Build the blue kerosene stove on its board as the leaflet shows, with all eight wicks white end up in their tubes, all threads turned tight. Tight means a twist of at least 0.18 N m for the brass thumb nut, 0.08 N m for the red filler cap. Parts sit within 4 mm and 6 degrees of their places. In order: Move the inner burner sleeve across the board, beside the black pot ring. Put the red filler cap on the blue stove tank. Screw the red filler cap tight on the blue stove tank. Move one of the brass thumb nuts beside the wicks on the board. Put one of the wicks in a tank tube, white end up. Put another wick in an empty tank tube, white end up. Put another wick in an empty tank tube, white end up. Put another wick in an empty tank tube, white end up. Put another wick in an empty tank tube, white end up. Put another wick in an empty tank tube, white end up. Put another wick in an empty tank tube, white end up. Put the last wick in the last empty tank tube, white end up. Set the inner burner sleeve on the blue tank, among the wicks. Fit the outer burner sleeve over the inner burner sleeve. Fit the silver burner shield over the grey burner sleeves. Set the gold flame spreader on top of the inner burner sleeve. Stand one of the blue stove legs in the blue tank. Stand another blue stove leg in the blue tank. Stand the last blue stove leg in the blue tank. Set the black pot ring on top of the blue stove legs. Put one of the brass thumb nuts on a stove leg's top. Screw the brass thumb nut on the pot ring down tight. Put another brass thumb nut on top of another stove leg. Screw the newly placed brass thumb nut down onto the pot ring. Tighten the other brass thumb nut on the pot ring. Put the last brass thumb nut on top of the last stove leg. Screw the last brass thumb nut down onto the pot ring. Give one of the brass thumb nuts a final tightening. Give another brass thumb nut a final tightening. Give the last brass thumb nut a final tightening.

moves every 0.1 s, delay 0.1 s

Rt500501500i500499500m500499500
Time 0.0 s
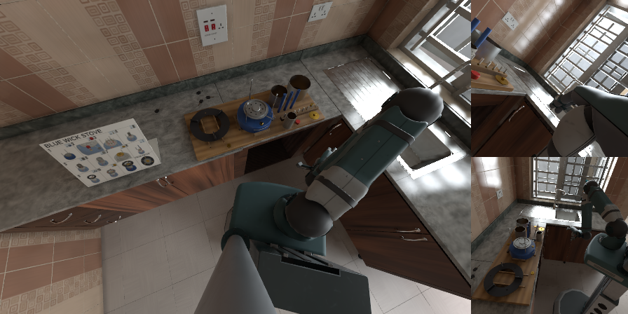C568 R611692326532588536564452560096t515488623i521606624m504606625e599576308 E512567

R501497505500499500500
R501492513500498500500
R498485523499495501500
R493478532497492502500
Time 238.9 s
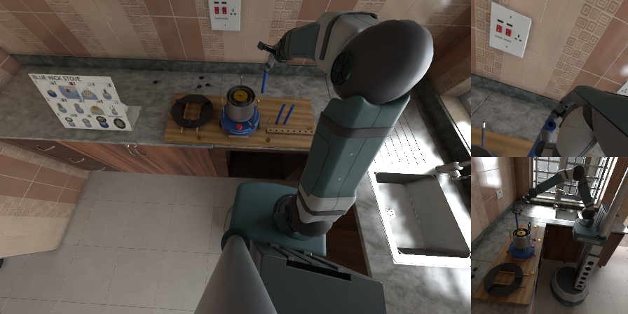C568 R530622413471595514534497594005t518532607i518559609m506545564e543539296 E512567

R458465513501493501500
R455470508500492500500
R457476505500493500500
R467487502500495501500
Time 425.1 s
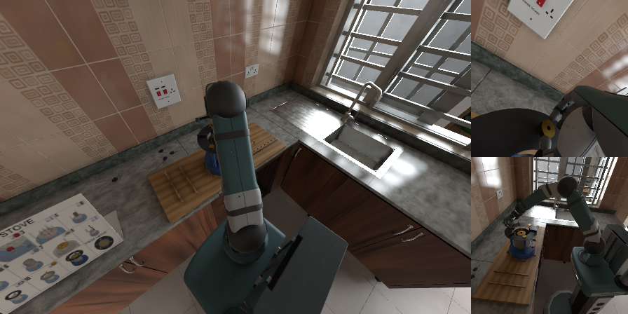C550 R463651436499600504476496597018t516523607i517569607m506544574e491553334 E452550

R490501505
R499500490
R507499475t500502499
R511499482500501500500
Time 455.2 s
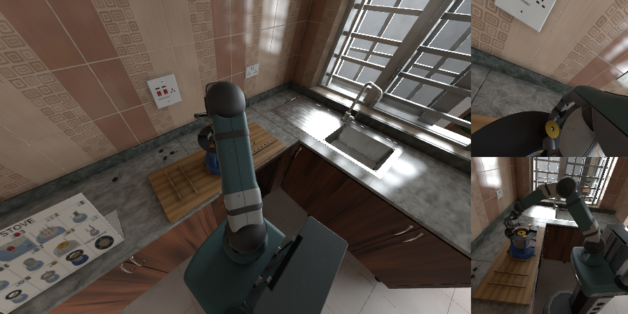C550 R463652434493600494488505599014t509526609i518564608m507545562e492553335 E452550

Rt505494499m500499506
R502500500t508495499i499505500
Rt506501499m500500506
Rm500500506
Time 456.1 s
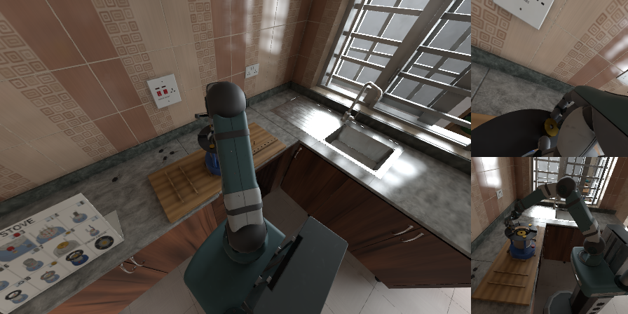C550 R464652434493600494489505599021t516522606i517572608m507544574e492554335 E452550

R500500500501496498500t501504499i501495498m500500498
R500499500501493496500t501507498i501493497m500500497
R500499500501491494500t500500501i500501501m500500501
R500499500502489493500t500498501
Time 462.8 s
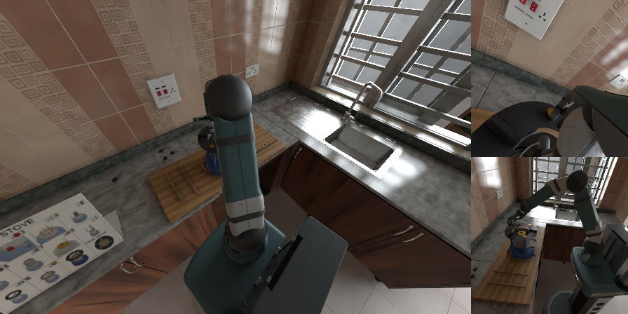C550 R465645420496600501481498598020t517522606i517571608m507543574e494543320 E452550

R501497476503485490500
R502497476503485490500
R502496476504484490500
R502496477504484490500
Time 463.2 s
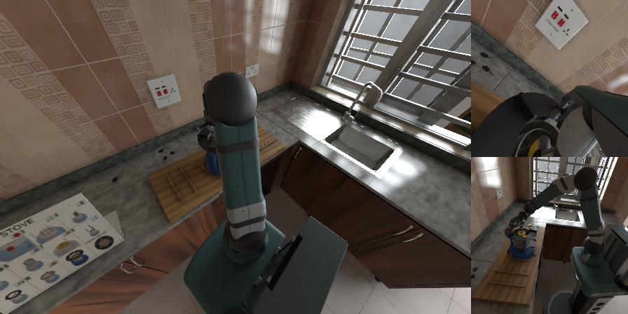C550 R467644410510599507460497591020t517522606i517571608m507543574e496539312 E452550

R502497477504485490500
R502497476504485490500
R502497476503485490500
R502499478503485490500
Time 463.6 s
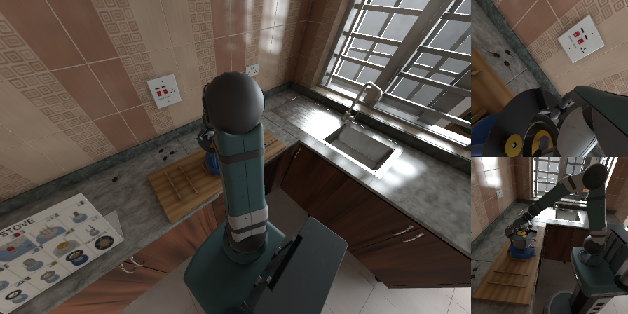C550 R468642402520597516442499582020t517522606i517571608m507543574e497537305 E452550

R502504480503487491500
R501510486502491494500
R500513492501495497500
R500509497
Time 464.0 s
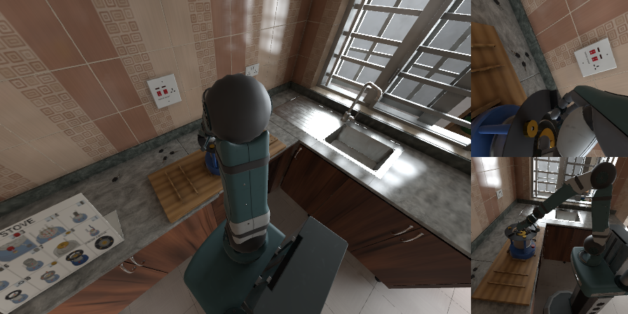C550 R469644394529593525428504570020t517522606i517571608m507543574e498536300 E452550

hold
R500500500500500500500
hold
R500501500i500499500
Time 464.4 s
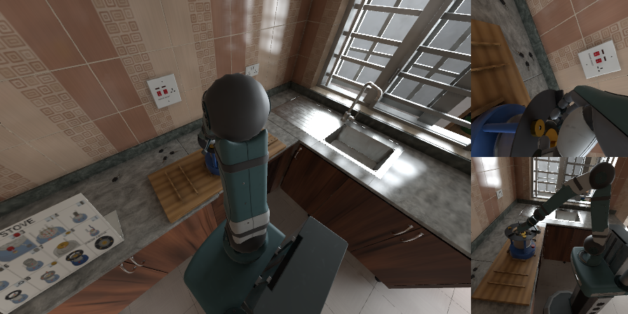C550 R469646393529592525427504568020t517522606i517571608m507543574e497536301 E452550

R501507500t500501500
R501512500
R501513500
R501511500
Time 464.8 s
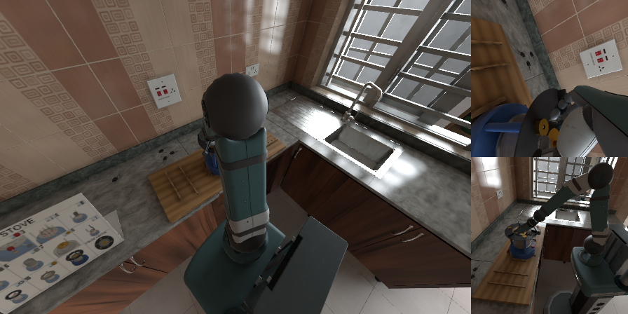C550 R469649393529592525427504568019t517523606i517571608m507543574e497536303 E452550

R500507500
R500503499
hold
hold
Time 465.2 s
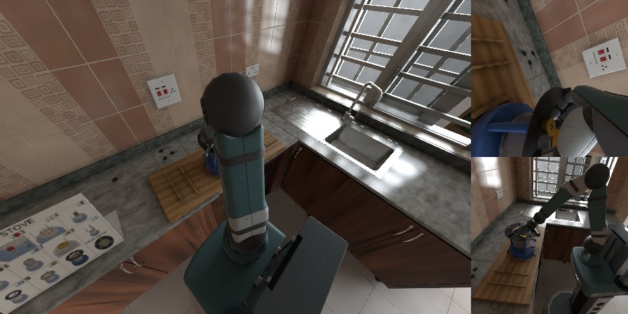C550 R469652393529592525427504568019t517523606i517570608m507543574e496537305 E452550

Rt500504500i500495500
hold
hold
Rt501503500i501495500
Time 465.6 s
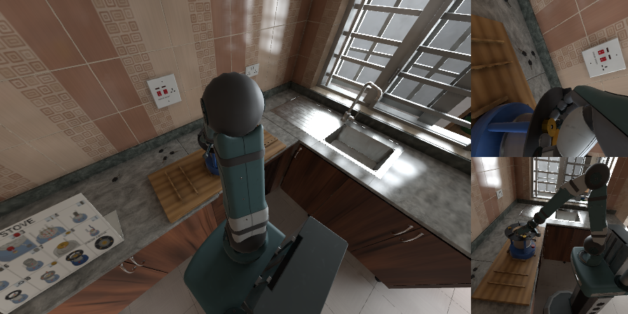C550 R469652393529592525427504568014t517526607i517566608m507543574e496537305 E452550

Ri501495500
Rt500499500i501495500
Rt500501499i501497499
Rt500510496i501491495m500500497
Rt502518492i503485491
Rt502519491i503483489m500500497
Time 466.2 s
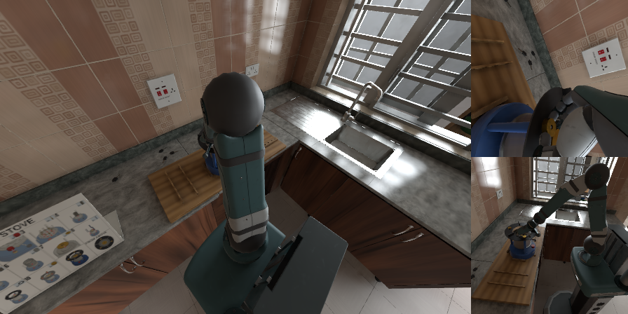C550 R469652393529592525427504568010t517528606i518563608m507543574e496537305 E452550

R500500500500501500500t502520490i504481489m500500497
R499501499498503502500t501520490m500500497
R499501499495507504500i502480488m500500497
R500500501493510506500m500500497
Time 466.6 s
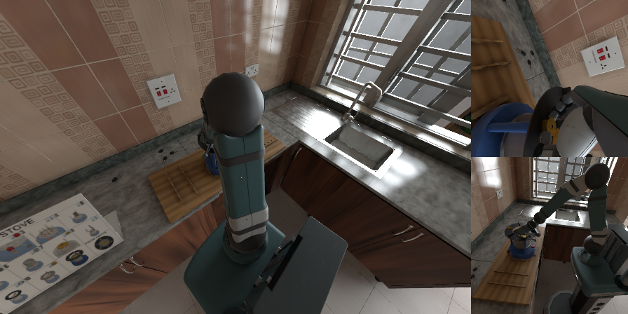C550 R469652393528593524429504570009t517529606i518563608m507543570e496537305 E452550

R501500501493513507500
R501500501493514508500m500500497
R501500501493515508500
R502500501494515509500t506520489i504481489m500500497
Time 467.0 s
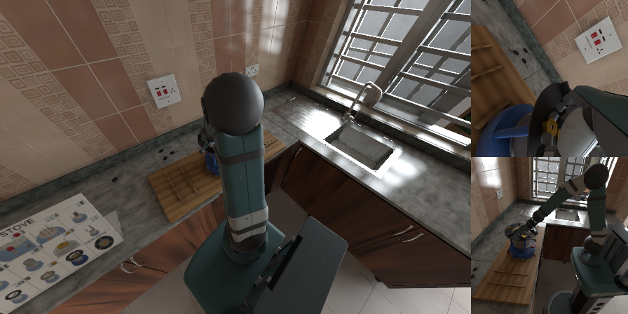C550 R469652392522597510441505581008t514530607i518562607m507543566e496537306 E452550

R502500501495516509500
R502499501495516509500
R503500501496516509500i504482491m500501499
R503500501497516509500
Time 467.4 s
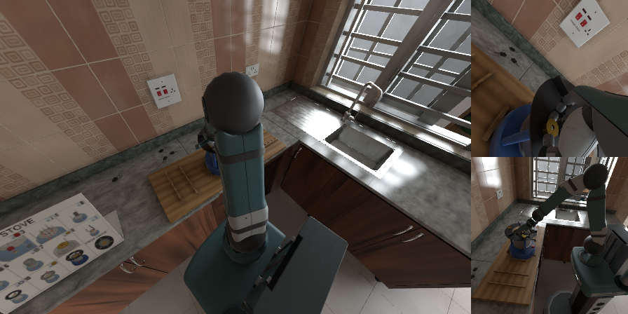C550 R468652392509600498462505592008t511530607i518562607m507543564e496537306 E452550

R504500501497517510500
R504500501497517510500
R504500501498516510500t512520488i504482490
R504500501499516510500
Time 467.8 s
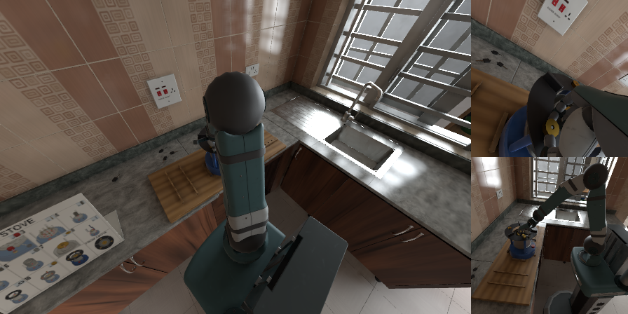C550 R468652392496600494480505598008t510530607i518562607m507544563e497537306 E452550

R504500501499516510500
R504500501499514509500
R504500501500511507500
hold
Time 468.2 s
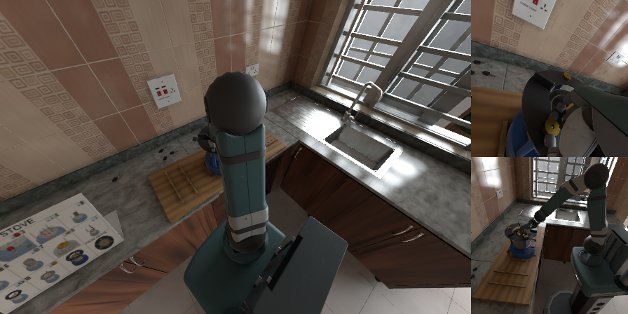C550 R467652392481598495500505600008t510531606i518562607m507544563e497537306 E452550

hold
Rt514519489m500501500
hold
Rt510515492i503485493
Rt504505498i501494498m500499500
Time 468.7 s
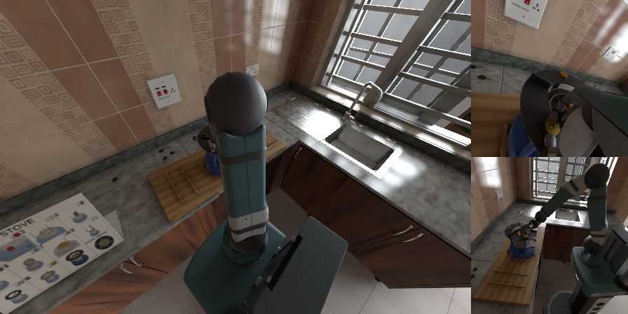C550 R467652392478597497504504600008t510531606i518562608m507545563e497537305 E452550

Rt500499500i500501500m500499500
R503501501t499497500i499503500
R503501501t500495499i499504499
Rt503491500i498508499m500499505
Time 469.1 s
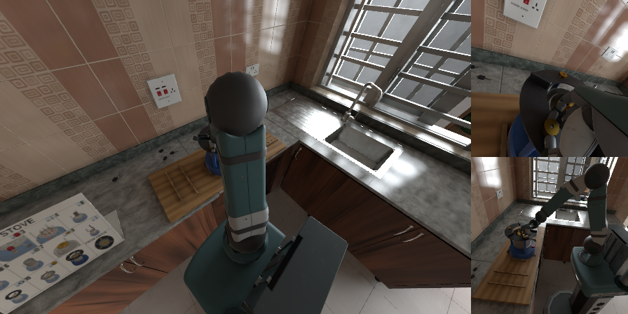C550 R468652392478597497504504600012t509528606i518566608m507544563e498537305 E452550

Rt506491500m500500506
Rt506496501i499504500m500501507
Rt505500500m500500506
Rm499499505
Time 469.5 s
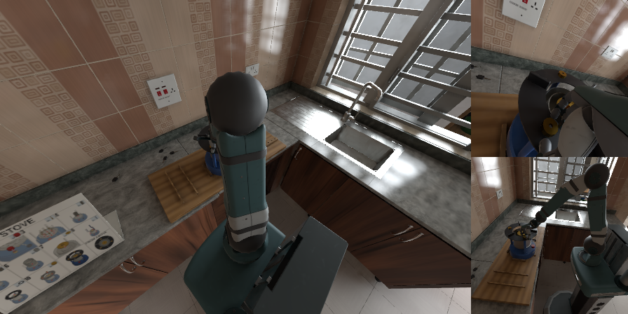C550 R468652392477597497505505600022t515521607i517572608m507544570e498537305 E452550

hold
Rm500500502
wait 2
R500500500500498498500i500499500
R500500500500495496500t500502500i500497499m500500499
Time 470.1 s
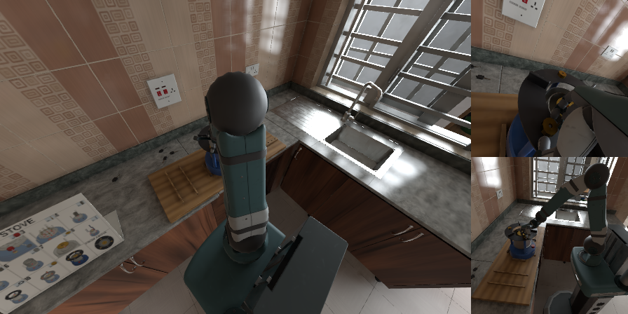C550 R468652392477597497505505600021t516522606i517572608m506544574e498537305 E452550

R500499500500491494500t501500500i500499500m499500500
R499499501500488492500t500503499i500498499m500500499
R499499501501486491500t500501500i500501500m500500501
R500499500501485490500
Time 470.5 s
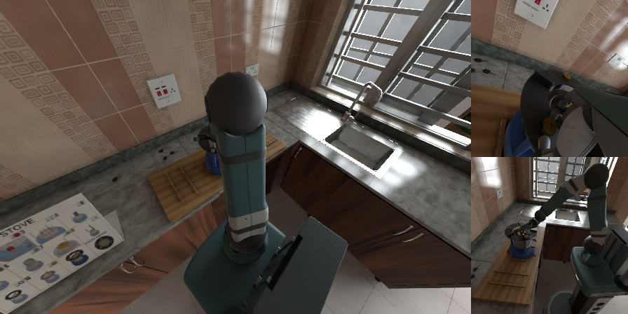C550 R468652392486599495493505600019t517523606i517570607m506544574e497537306 E452550

R500499500502485490500
R499500500503485491500
R499500500503485491500
R499500500503484491500
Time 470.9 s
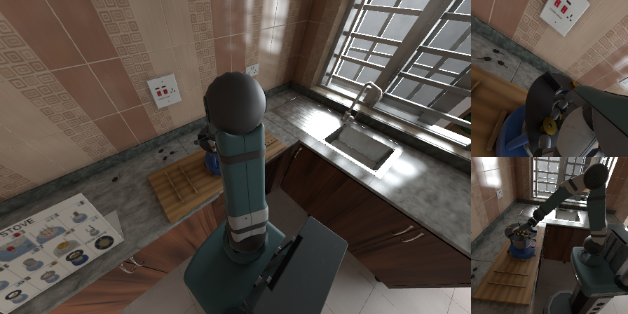C550 R469652392501600496472504596018t517524606i517571607m506544575e497537306 E452550

R499500500504484491500
R499500500505485491500
R499500500505485491500
R499500500506485491500
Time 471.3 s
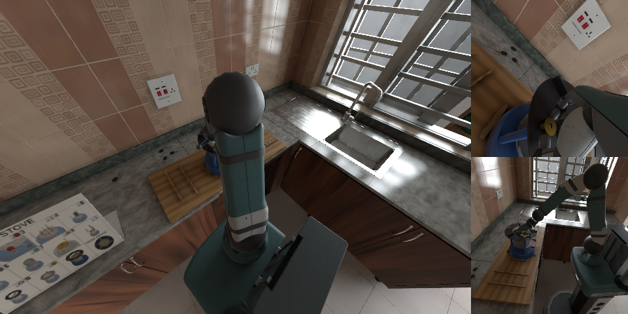C550 R469652392517598505450504586018t517524606i517571607m506544575e497537306 E452550

R499499500507485492500
R499499499507486492500
R499500499508486492500
R499500500509486492500
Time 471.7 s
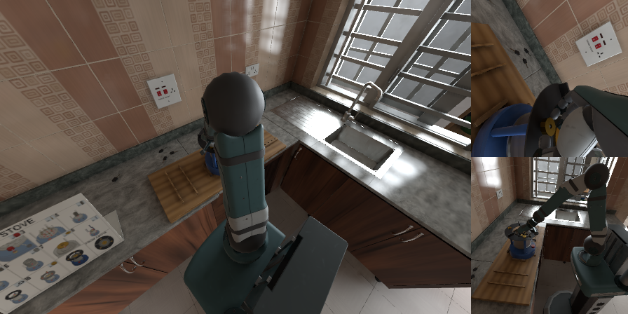C550 R469651393526595517435504576018t517524606i517571607m506544575e496537305 E452550

R500500500510487492500
R500500499510487492500
R500500499510488492500
R500501499509490493500
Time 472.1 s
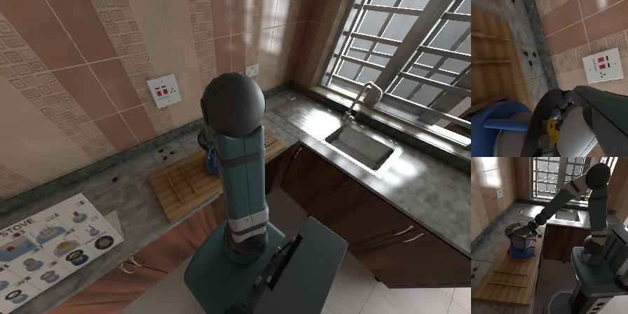C550 R469651393531588536421503562018t517524606i517571607m506544575e496537304 E452550

R500501500507493495500
R499501500505495497500
hold
R500500500501499499500
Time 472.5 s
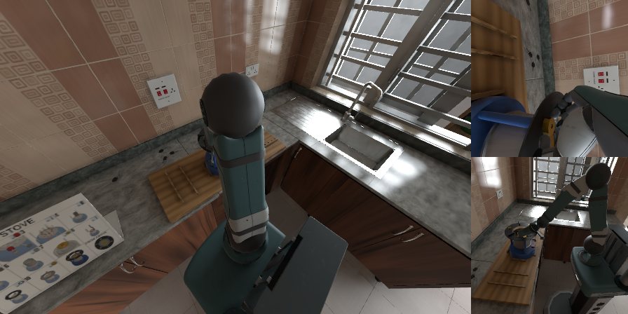C550 R469651394533581548415504553018t517524606i517571607m506544575e496537304 E452550

hold
hold
Rt501504500i501495500
hold
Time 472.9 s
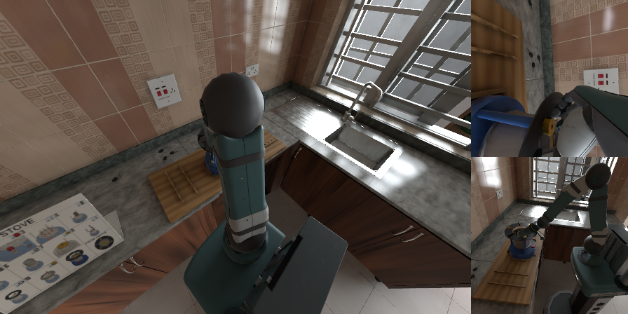C550 R469651394533580549414504552018t517524606i517571607m506544575e496537304 E452550

Rt501504500
Ri500496500
Rt500497500i500496500
Rt500498500i499500500
Rt500506497i501494497m500500498
Rt501515494i502487493m500500497
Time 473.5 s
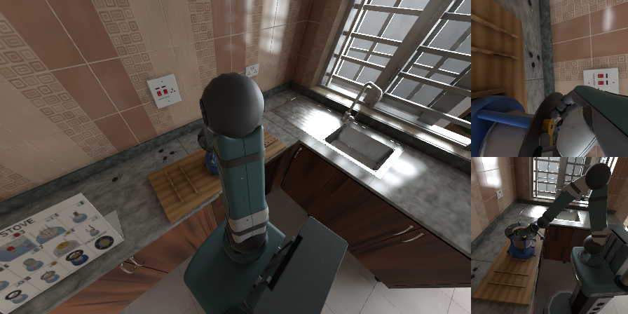C550 R469651394533580549414504552014t517526606i518565608m506544575e496537304 E452550

Rt502520492i504482490m500500497
Rt502517493i503484491m500500497
R500500499499501500500t502519492i503482491m500500497
R500500499497503502500m500500497
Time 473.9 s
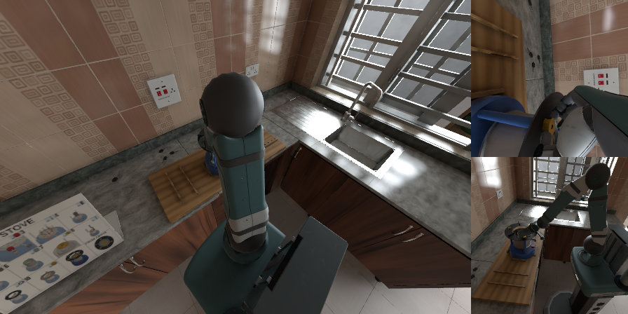C550 R469651394533580549415504552009t517529606i518563606m506544571e496537304 E452550

R500500499494506504500t503519491m500500497
R500501499491509506500m500500497
R500502498489511506500
R500502498488512507500t503520489i499483490m500500497
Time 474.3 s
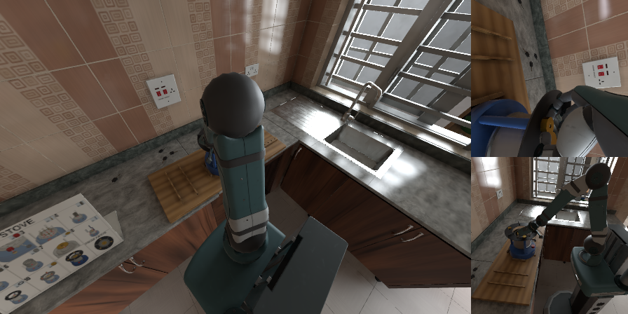C550 R469651394531588536421503562009t517529607i523562607m506544567e496537304 E452550

R500502498489513507500
R501501499490514507500
R502500500491514508500m500501498
R502500500492515508500
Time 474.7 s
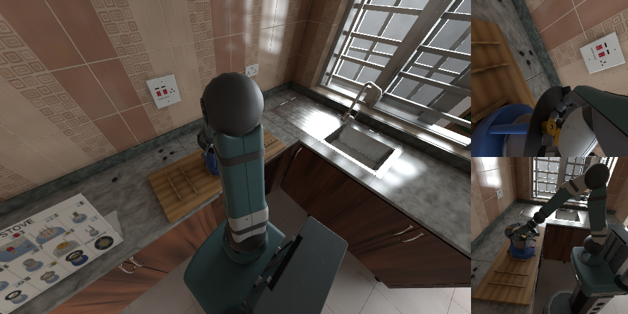C550 R468652392525595517434504575009t513530607i518562607m506544564e496537305 E452550

R502500500493515508500
R502500500493516508500
R502501500494516509500t511520488
R503501500494516509500
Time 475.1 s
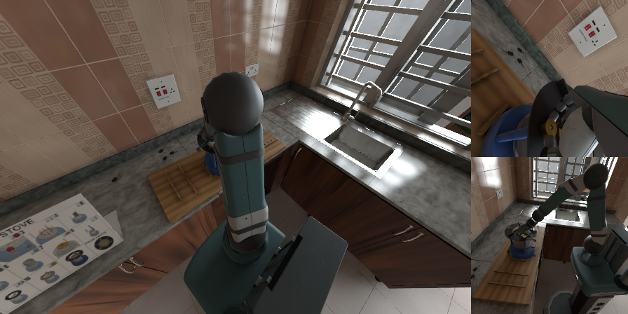C550 R467652392516599505449504586009t509530607i518562607m506545563e495537306 E452550

R503501500495516508500
R505501500495517509500
R506501499496517509500
R506501499497514507500t515520487i503483491
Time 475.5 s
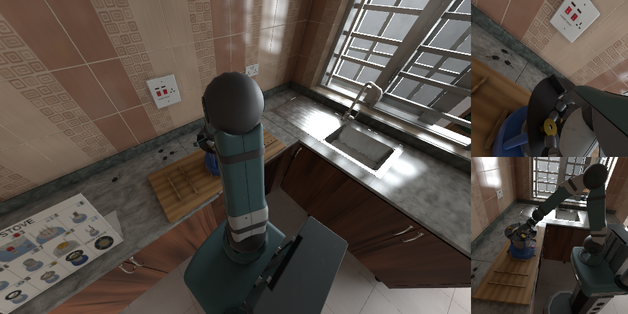C550 R467652392503600497469504595009t509530607i519563607m506545563e496537306 E452550

R506502500497511506500
R506502501498507503500t509520488
hold
hold
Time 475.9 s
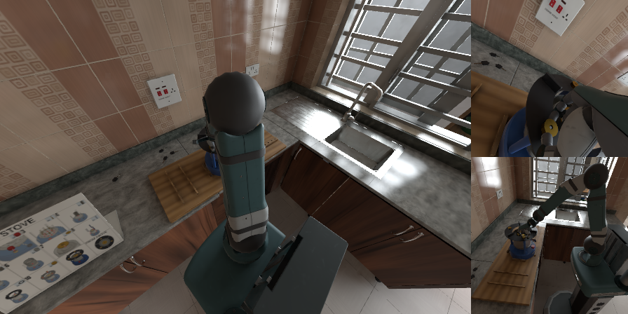C550 R467652392495600495479504598010t514529607i518564607m506545563e497537306 E452550

R506502501498502500500t507516491i503486493
Rt503506497i501495498
Rt499499500i499501500
Rt499497501i499503501
Rt499494500i499506500
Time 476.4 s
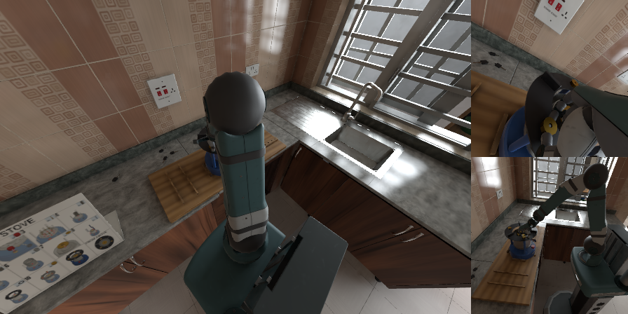C550 R468652392495600494481505598011t515529607i518565607m506545563e497537306 E452550

Rt500492501i499507500m500499505
Rt502495500i499505500m500498507
Rt502498499m500498508
R500500500m500500506
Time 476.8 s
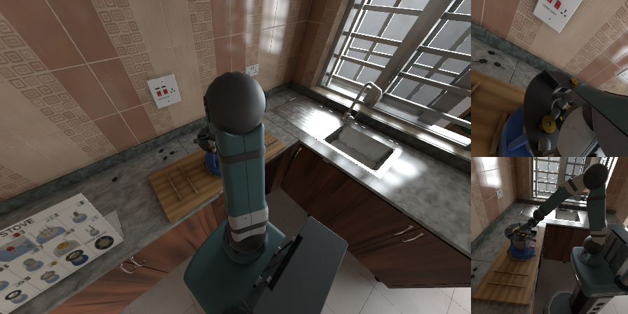C550 R468652392495600494481505598021t515521608i517572608m506543568e497537306 E452550

Rt501501499m500501504
hold
Rm500500502
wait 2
R500500500501497498500t500502499i500497499m500500499
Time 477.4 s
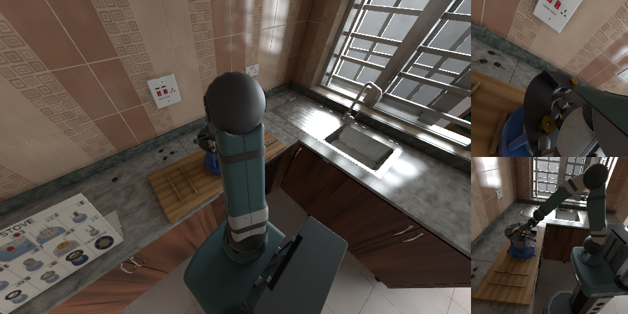C550 R468652392495600494481505598020t516522606i517572608m506543574e497537306 E452550

R499500500501494497500t501505499i501495499m500500497
R498499500502490495500t501506498i501494498
R498499500503487493500t500499501i500501501m500500501
R498499500503485492500t500497501
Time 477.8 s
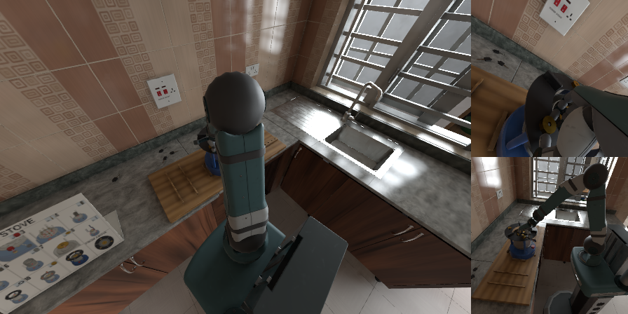C550 R468652392502600496471504596013t517527605i518567606m506543572e497537306 E452550

R498499500504485491500
R498500500504484491500
R498500500505484491500
R499500500506485491500
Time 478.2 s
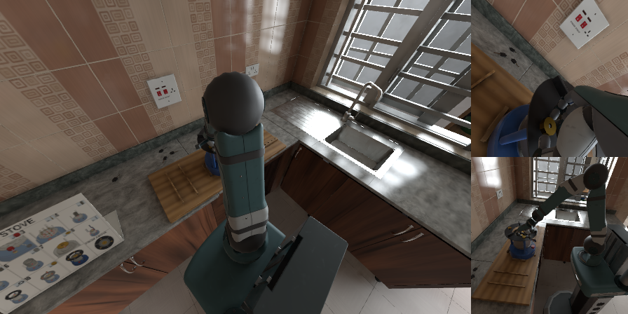C550 R468652392515599504451505587018t517523606i517570608m506543574e496537306 E452550

R499500499506485492500
R499500499507485492500
R499500500508486492500
R500500500508486492500
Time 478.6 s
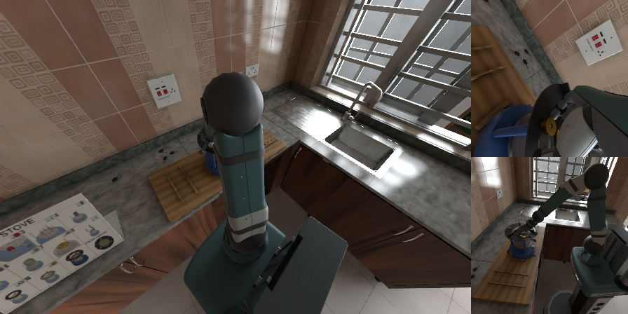C550 R468652393526595518434504575018t517523606i517570608m506543574e496537305 E452550

R500500499509486492500
R499500499509487492500
R499500499509489493500
R500501500507492495500
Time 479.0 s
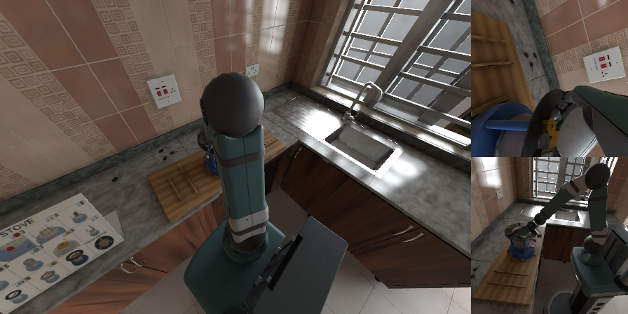C550 R468651393531589533422504563018t517523606i517570608m506543574e496537304 E452550

R500501500505495497500
R500500500502497498500
hold
R500500500500500500500
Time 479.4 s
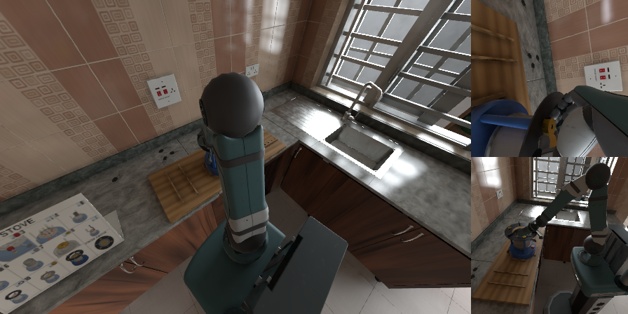C550 R468651393532585542417504556018t517523606i517570608m506543574e496537304 E452550

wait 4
Rt500505500i500495500
hold
Ri500495500
Ri501495500
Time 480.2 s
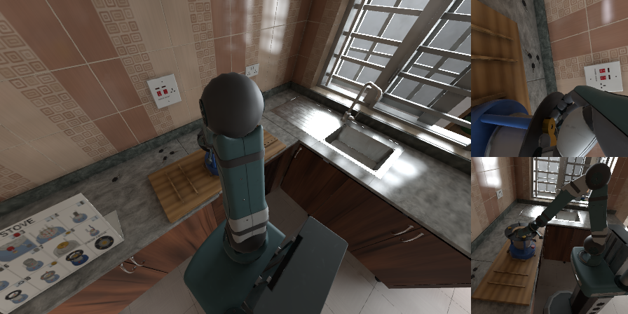C550 R468651393532585542417504556013t517527606i517566608m506543574e496537304 E452550

Rt500497500i500499500
Rt500504498i501494497m500500499
Rt501511495i502488493m500500497
Rt502517492i504483490
Rt501511495i502488494m500500497
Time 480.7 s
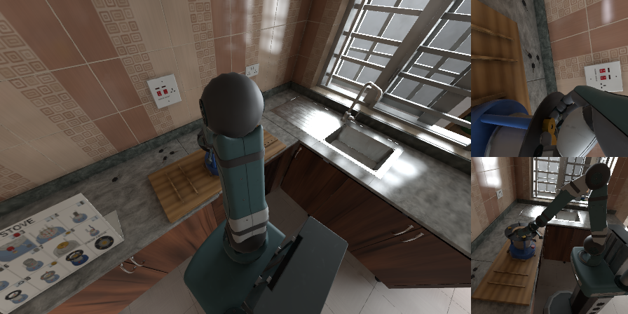C550 R468651393532585542417504556009t517529605i519563607m506543572e496537304 E452550

R500500499497503502500t501508497i500490497m500500497
R499502498493507504500t500511496i497489496m500500497
R500500499491510506500t502513495i501487494m500500497
R501500500490512507500t504515492i503485492m500500497
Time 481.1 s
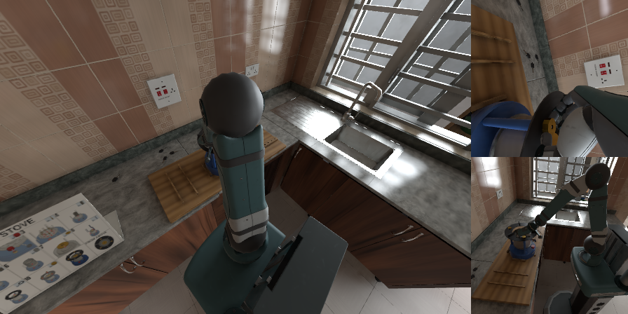C550 R468652393531588535421504561009t515529607i518563607m506543569e496537304 E452550

R501501500490514508500t504517491i503483491m500500497
R500501500491514508500t505519490i504482490m500500497
R500501499492515508500t505519489m500500497
R501501499492515508500m500501498
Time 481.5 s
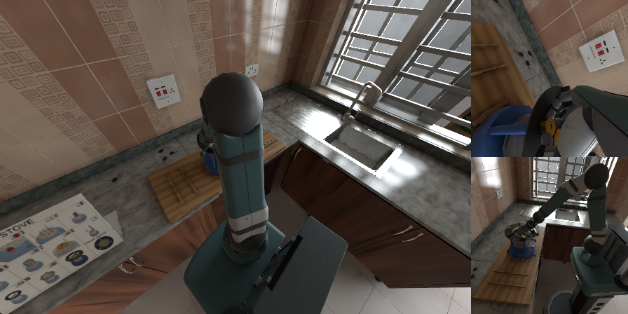C550 R467652392525595517433504574008t513529607i521562607m507543565e495537305 E452550

R503500501493516508500t509519489m500501498
R504500502493516508500
R503500500494516509500
R501500499495516509500
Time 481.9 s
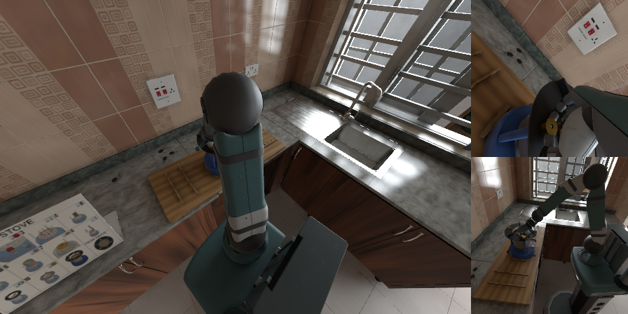C550 R467652392515599503451505587008t511530606i518562606m507544563e495537306 E452550

R501500499496516509500t511518489i503484492m500501500
R502500500496516509500
R503500501497514508500
R503500501498511506500i501482490
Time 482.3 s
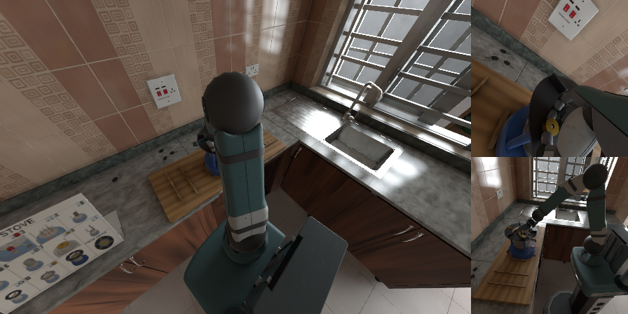C550 R467652391500600495473505596008t515531606i522562607m506545563e496537306 E452550

R502500501499506503500
R501500501500503501500
Rt508518489i502483491
hold
